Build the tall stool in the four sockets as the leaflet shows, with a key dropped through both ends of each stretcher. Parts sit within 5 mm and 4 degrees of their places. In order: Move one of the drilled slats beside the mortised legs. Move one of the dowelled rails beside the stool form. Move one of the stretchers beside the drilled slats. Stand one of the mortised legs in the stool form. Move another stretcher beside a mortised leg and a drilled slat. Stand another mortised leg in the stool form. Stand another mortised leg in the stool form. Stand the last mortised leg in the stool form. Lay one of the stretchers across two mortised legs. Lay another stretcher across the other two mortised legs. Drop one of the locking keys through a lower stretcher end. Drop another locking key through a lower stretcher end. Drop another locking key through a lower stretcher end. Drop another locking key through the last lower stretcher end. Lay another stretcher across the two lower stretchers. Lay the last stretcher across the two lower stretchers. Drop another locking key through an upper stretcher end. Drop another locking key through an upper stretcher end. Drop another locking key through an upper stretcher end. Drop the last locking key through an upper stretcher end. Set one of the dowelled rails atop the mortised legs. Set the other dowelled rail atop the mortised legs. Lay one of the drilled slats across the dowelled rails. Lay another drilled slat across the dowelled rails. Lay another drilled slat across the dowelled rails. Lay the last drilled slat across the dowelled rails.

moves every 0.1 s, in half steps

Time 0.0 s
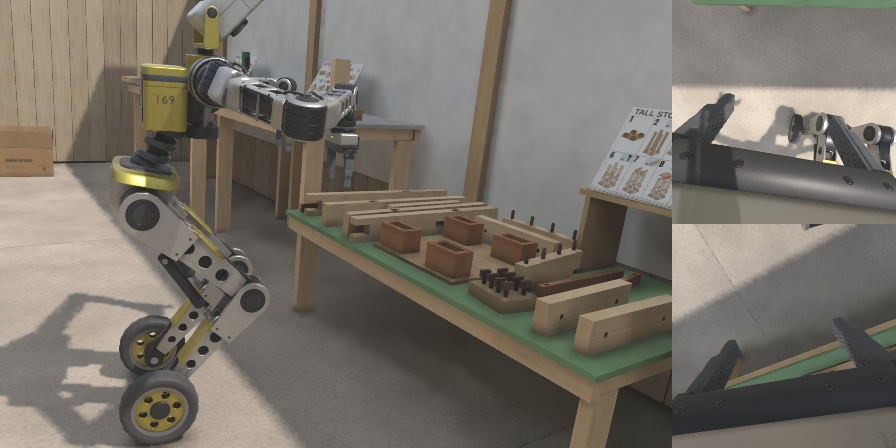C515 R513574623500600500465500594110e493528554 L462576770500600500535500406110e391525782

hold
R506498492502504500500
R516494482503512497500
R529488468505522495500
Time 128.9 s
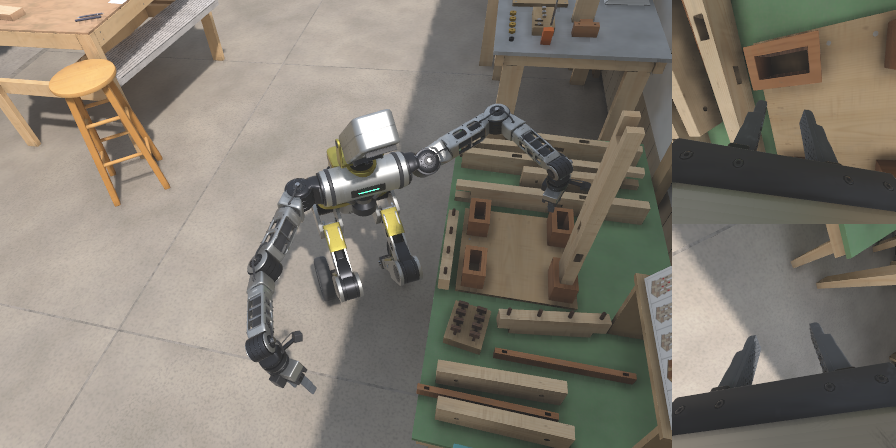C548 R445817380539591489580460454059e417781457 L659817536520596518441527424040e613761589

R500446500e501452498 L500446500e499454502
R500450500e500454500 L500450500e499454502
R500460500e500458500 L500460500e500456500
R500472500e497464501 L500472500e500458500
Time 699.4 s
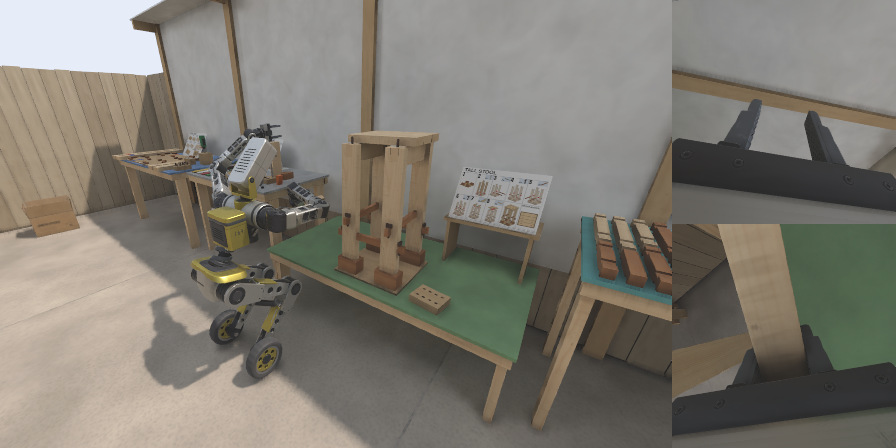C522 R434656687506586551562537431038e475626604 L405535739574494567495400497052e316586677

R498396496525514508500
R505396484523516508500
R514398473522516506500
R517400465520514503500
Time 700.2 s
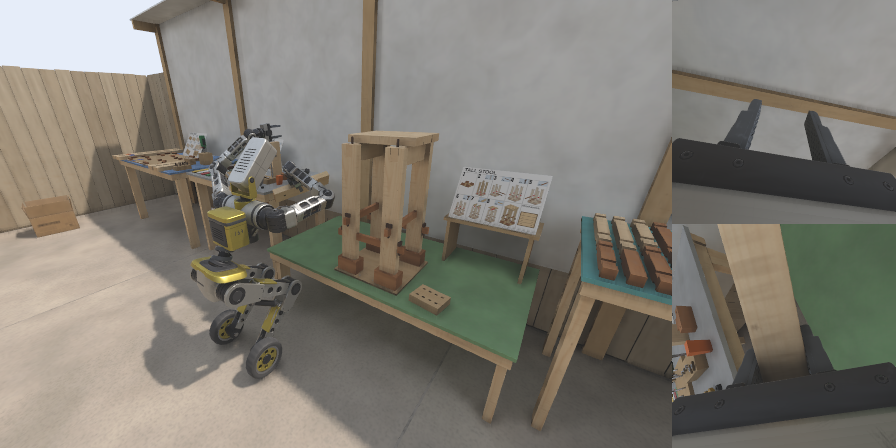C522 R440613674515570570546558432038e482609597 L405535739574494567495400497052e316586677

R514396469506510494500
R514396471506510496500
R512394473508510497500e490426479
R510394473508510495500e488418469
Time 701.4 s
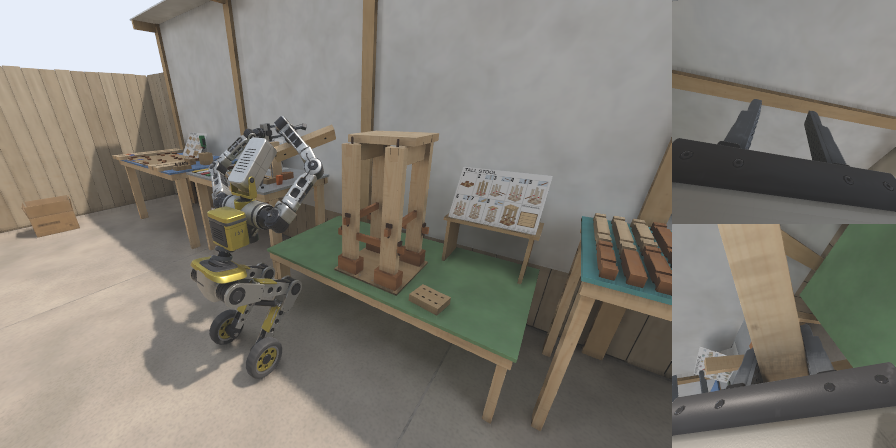C522 R450547656535555576534568435038e470567579 L405535739574494567495400497052e316586677

R533404458516512497500
R536406453516512497500
R542412447518514499500
R548420443520516500500
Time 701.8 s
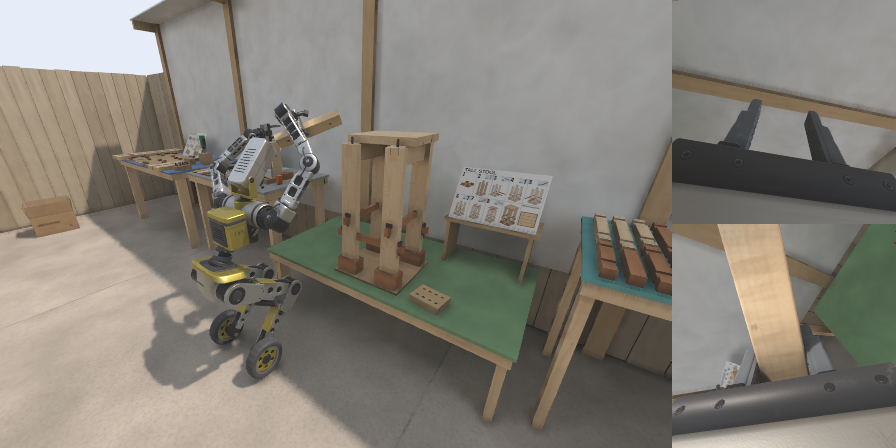C522 R459528645543546578528575440038e466560572 L405535739574494567495400497052e316586677

R557430438522516500500
R561438434524516500500
R566450429524518502500
R568462425524518502500
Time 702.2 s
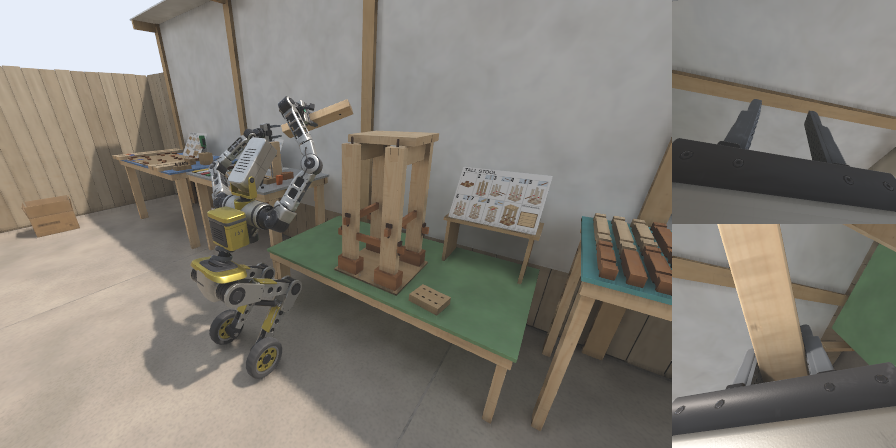C522 R473516631553533578520585451038e470559562 L405535739574494567495400497052e316586677

R572474423524516502500
R574482423524516502500
R574492423522516504500
R572496423522516504500
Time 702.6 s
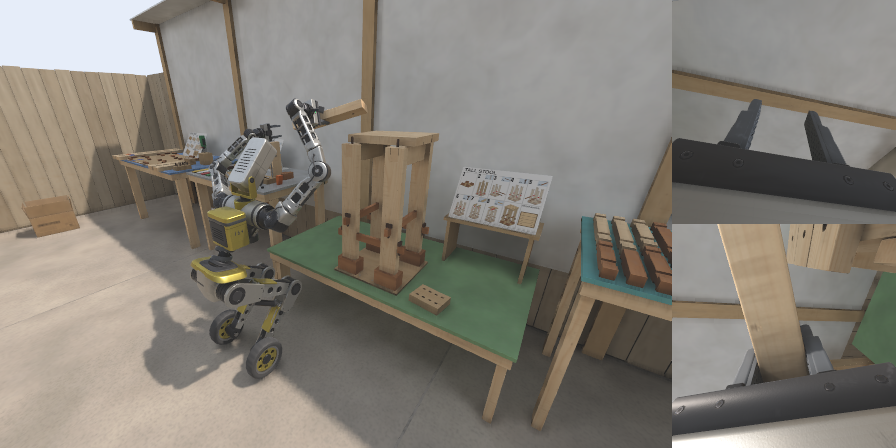C522 R489513614562521576513593464038e479564551 L405535739574494567495400497052e316586677

R574504421522516502500
R574508423522516502500
R574512423522514504500
R572514423520514503500
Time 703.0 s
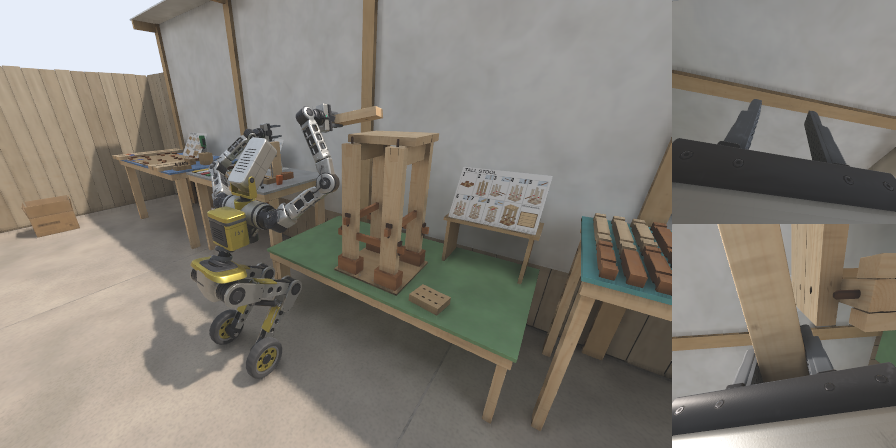C522 R503515600569511572508597477038e487574539 L405535739574494567495400497052e316586677

R572518423520516503500
R572520425520516503500
R572522423520514503500
R570522425520514503500
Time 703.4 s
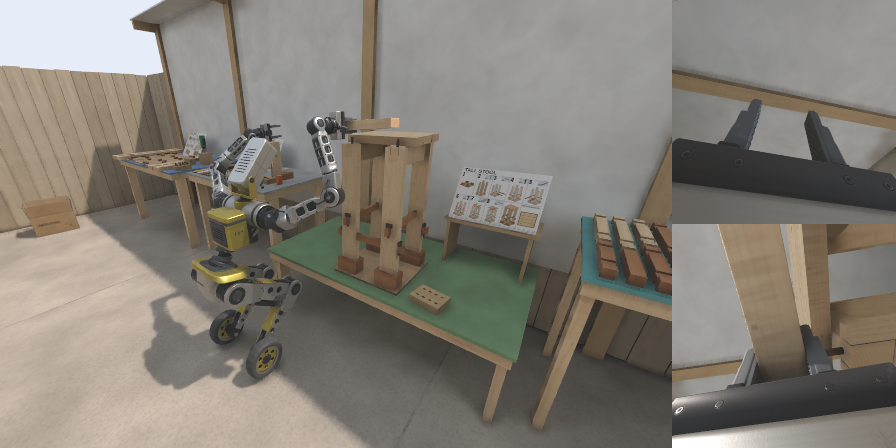C522 R521521581577503563502600493038e493586529 L405535739574494567495400497052e316586677

R557518438516512503500
R543512457510510503500
R529510484506506500500
R518510505
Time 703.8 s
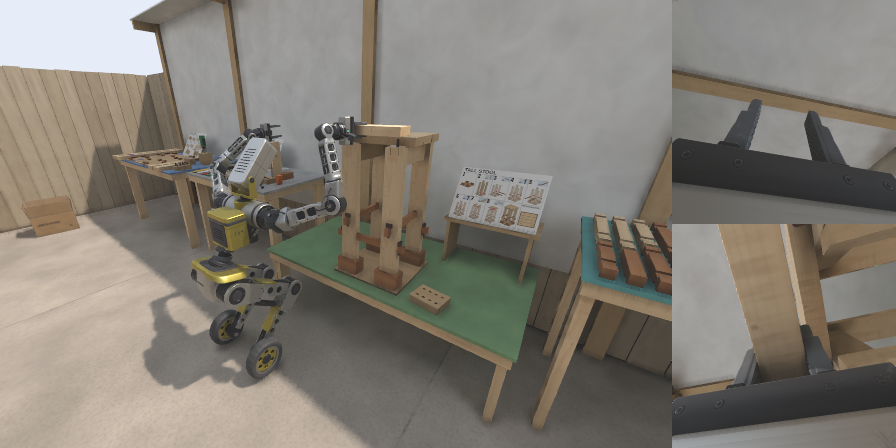C522 R530524574581500559500600500038e494593523 L405535739574494567495400497052e316586677

R509508515
R505502512
R502500506
hold
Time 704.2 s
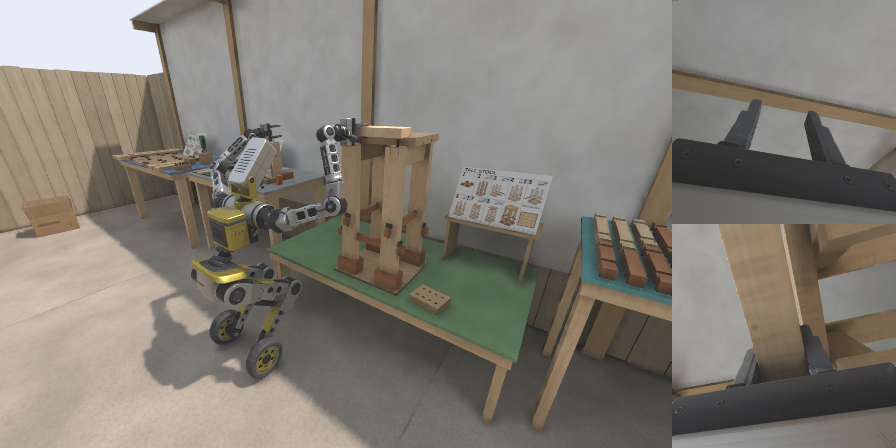C522 R531525576581500559500600500038e495594523 L405535739574494567495400497052e316586677

hold
hold
R509498511
R518500521
R522502530
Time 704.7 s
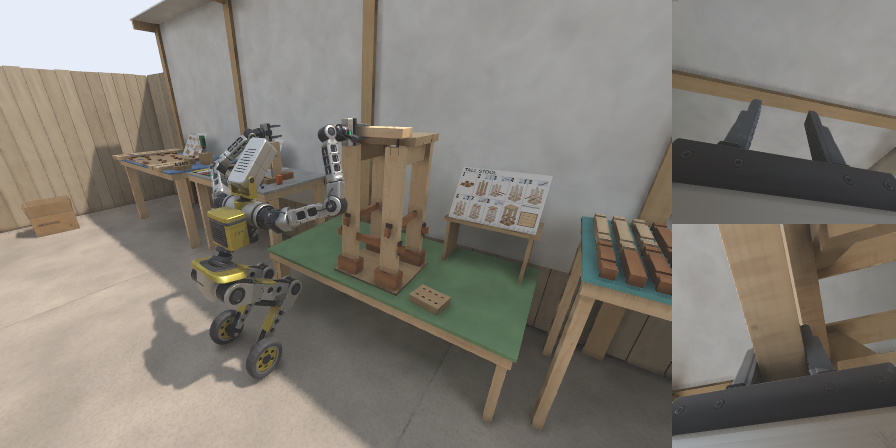C522 R533526578581500559500600500038e495594524 L405535739574494567495400497052e316586677

R520500528
R518500525
R516502521
R511500517
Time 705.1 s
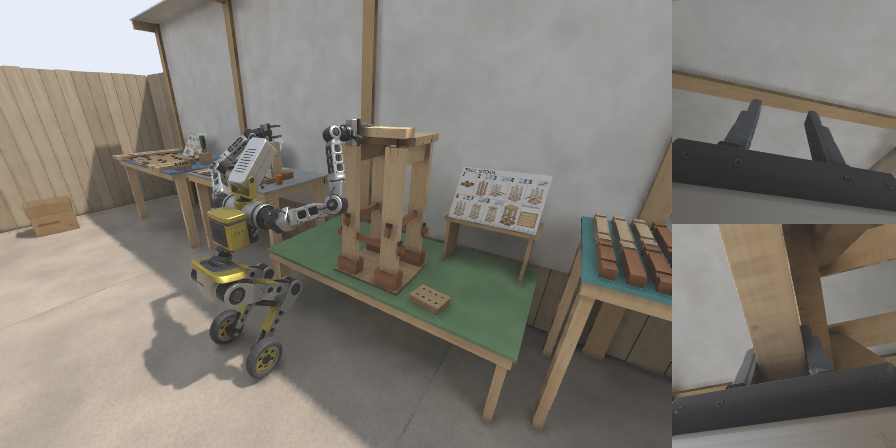C522 R537526584581500559500600500038e496594526 L405535739574494567495400497052e316586677

R507498513
R504496506
hold
hold
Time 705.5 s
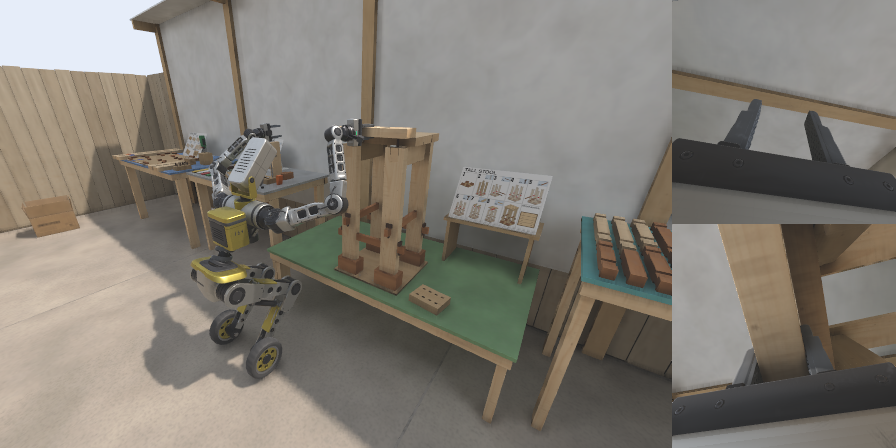C522 R539526585581500559500600500038e496594527 L405535739574494567495400497052e316586677

hold
hold
hold
R498496498
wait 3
R498502500
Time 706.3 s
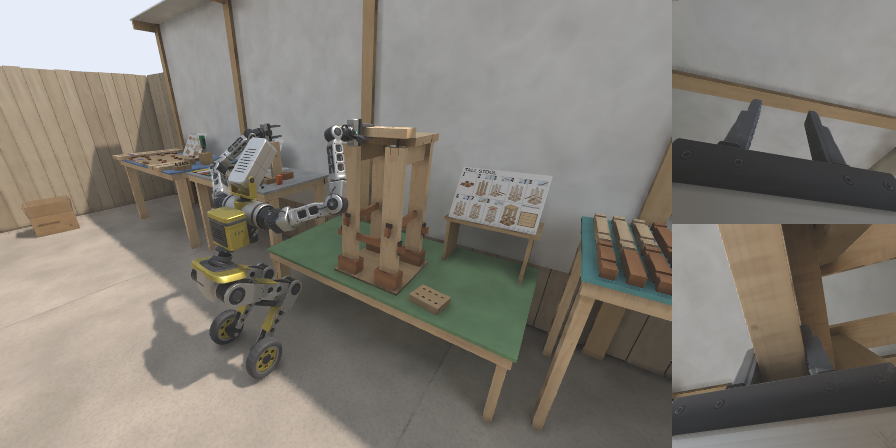C522 R538526585581500559500600500038e496594527 L405535739574494567495400497052e316586677

R498506502
R498508502
R498510502
R498510500
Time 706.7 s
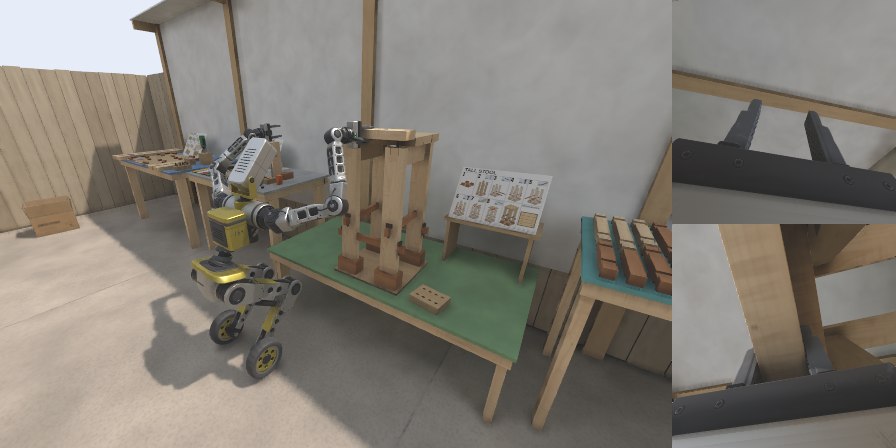C522 R538529585581500559500600500038e496595526 L405535739574494567495400497052e316586677

R500508500
R500508500
hold
hold
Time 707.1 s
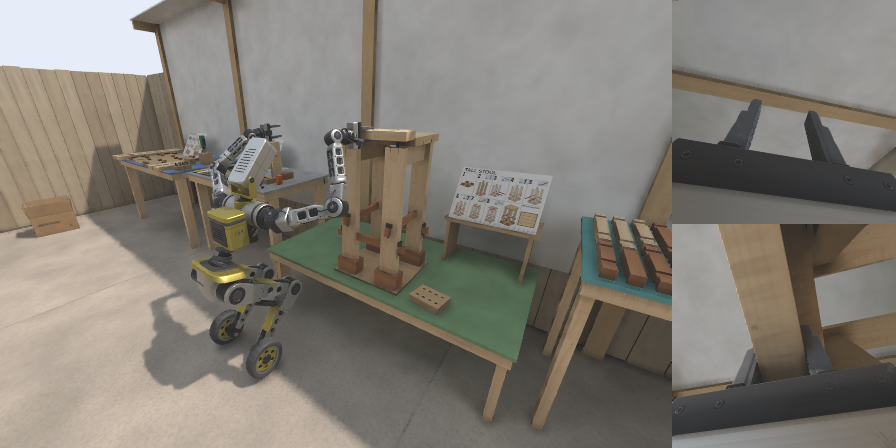C522 R538529585581498559501600501038e496597525 L405535739574494567495400497052e316586677

hold
R498502500
R496500498
hold
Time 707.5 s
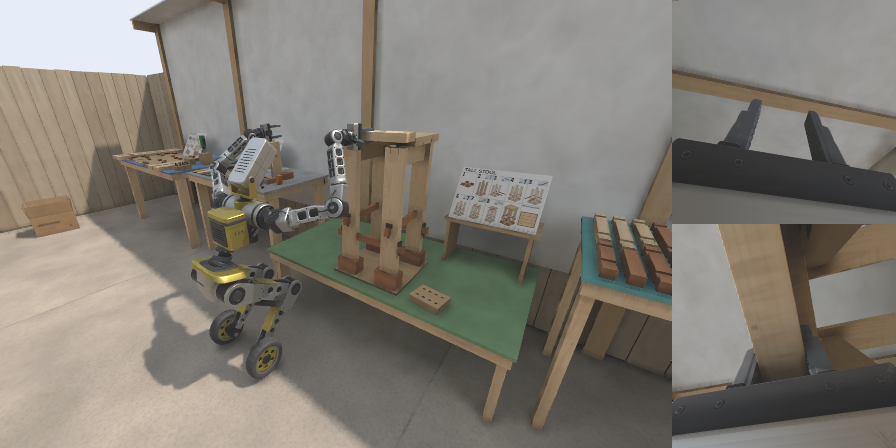C522 R539531585581500559500600500038e496597525 L405535739574495567495400497052e316586677

hold
hold
R496510500
R496524500
R496524498
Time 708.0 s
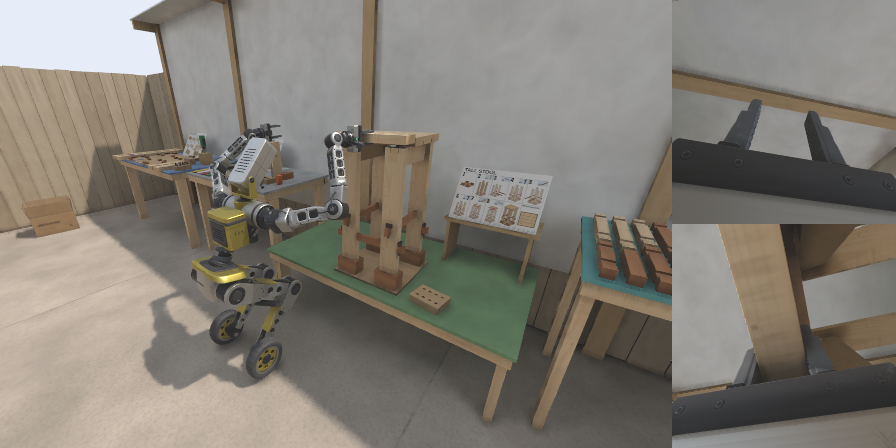C522 R539534585581500559500600500038e497599523 L405535739574494567495400497052e316586677

R494516498
R494508498
R496506500
hold
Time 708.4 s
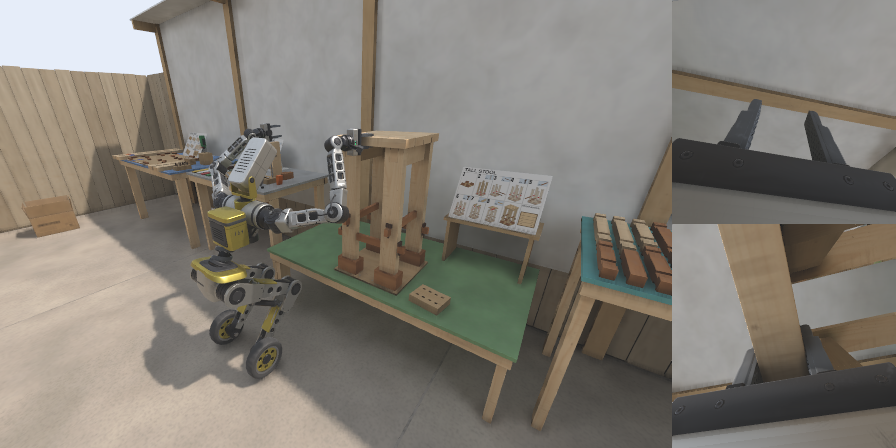C522 R538537585581500559500600500038e496601521 L405535739574494567495400497052e316586677

hold
hold
R496500500500500500514
hold
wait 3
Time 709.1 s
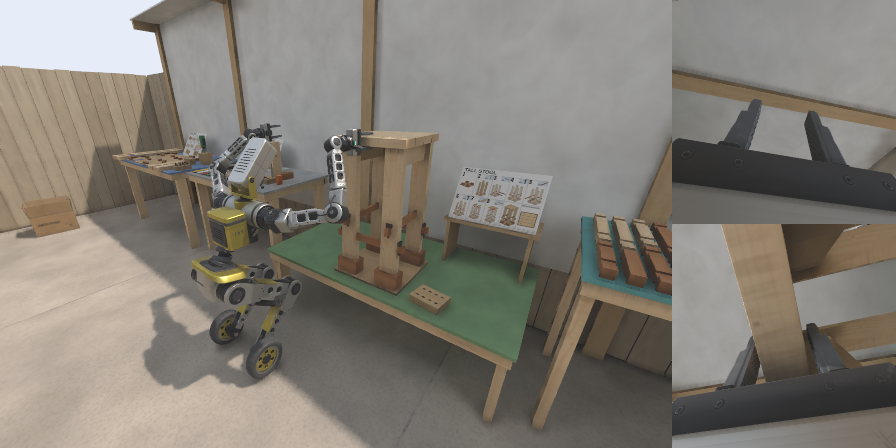C522 R538536585581500559500600500052e496601521 L405535739574494567495400497052e316586677

hold
R498502498
R489502491
R473500480
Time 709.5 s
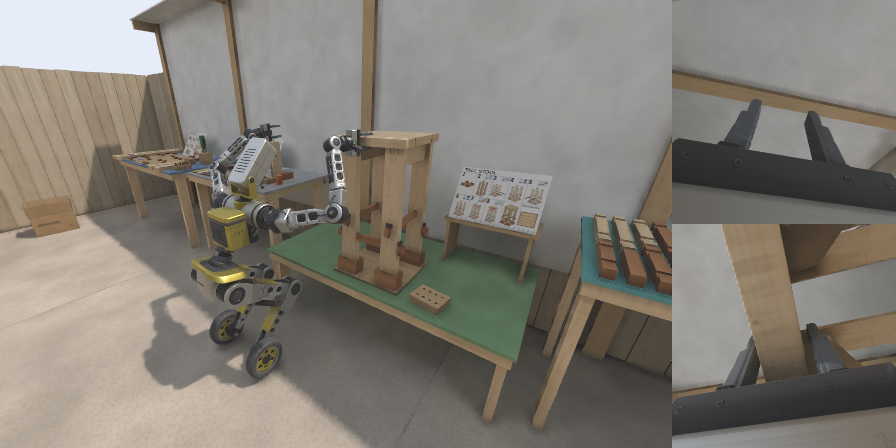C522 R537537584581500559500600500052e496602520 L405535739574494567495400497052e316586677

R456498469
R447498460
R445500458
R445498460e490496479
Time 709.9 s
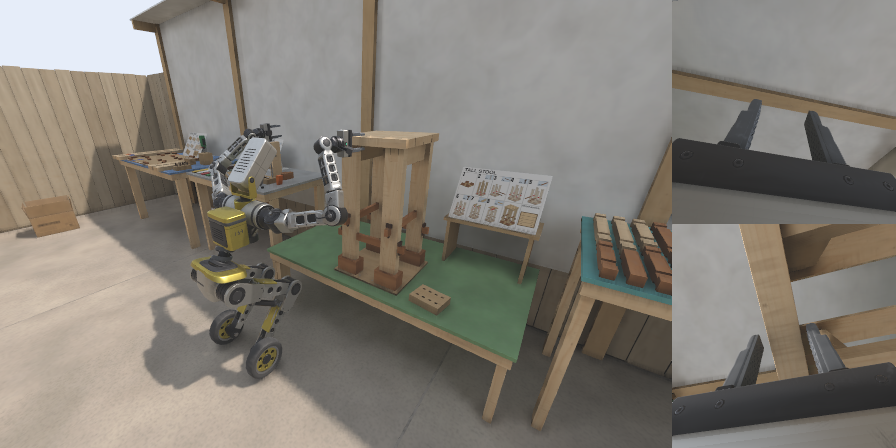C522 R526537576581500559500600500052e495602516 L405535739574494567495400497052e316586677

R445490460
R445486460
R445484462
R443484462
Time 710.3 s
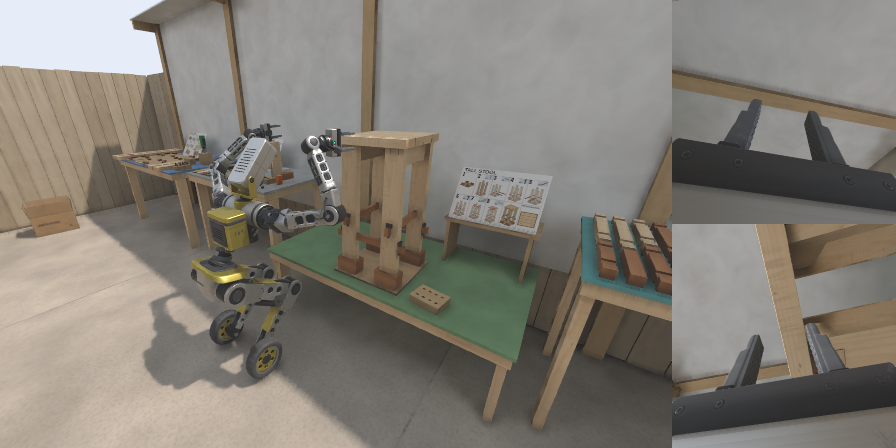C522 R514534568581500559500600500052e493599515 L405535739574494567495400497052e316586677

R443484460
R458488469
R481494487
hold
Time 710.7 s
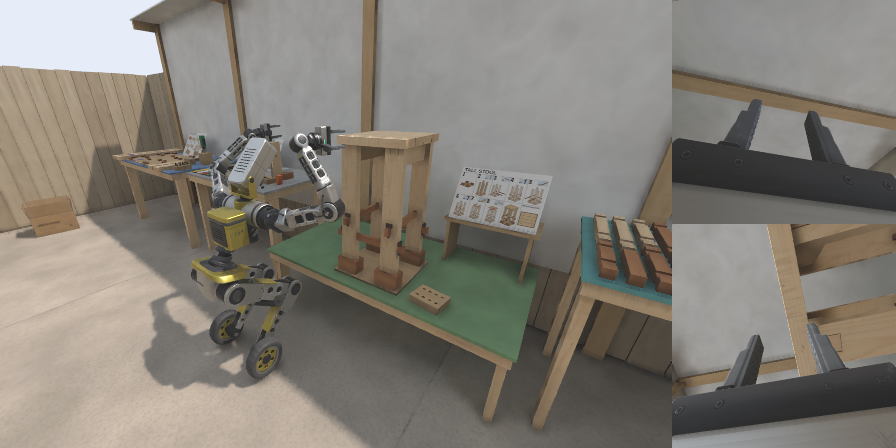C522 R505532561581500559500600500052e492595515 L405535739574494567495400497052e316586677

R500500500
hold
hold
hold
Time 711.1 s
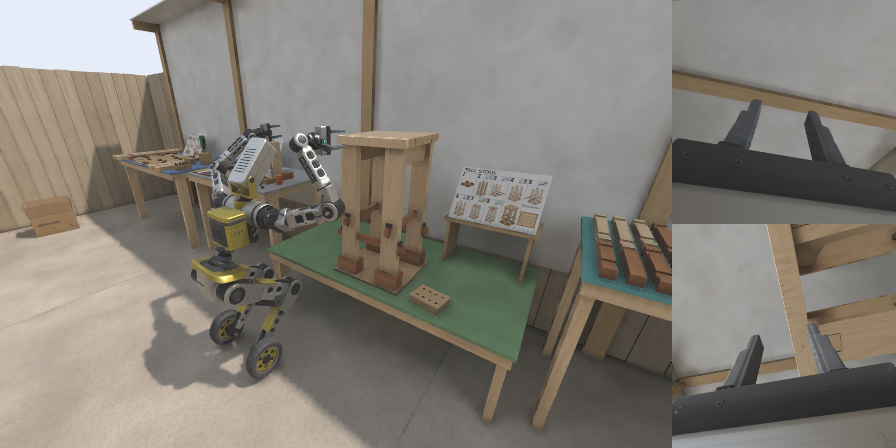C522 R505532561581500559500600500052e492595516 L405535739574494567495400497052e316586677

hold
hold
hold
hold
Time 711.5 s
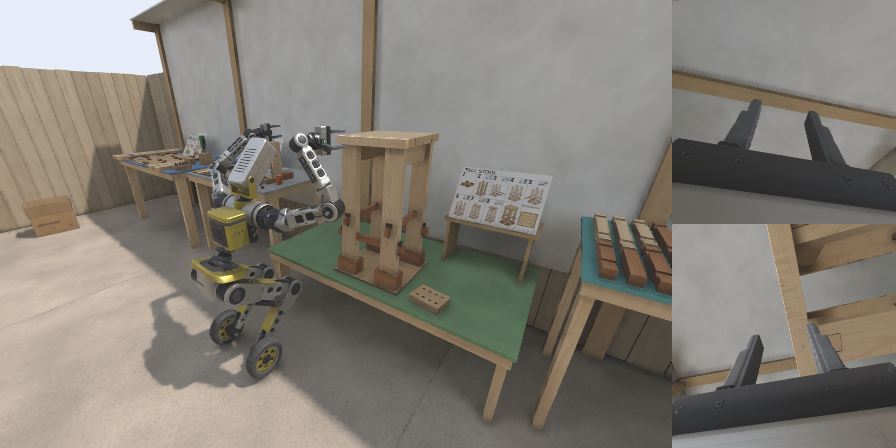C522 R505532561581500559500600500052e492595516 L405535739574494567495400497052e316586677

done
